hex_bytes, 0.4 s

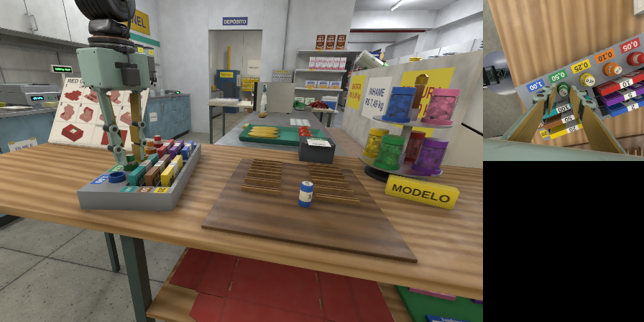R -288 186 541, 0 100 0, 50 0 87, 36. Camera 275, 1 34 94, 100 -4 0

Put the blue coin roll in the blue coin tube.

62A8975C2800800800C01
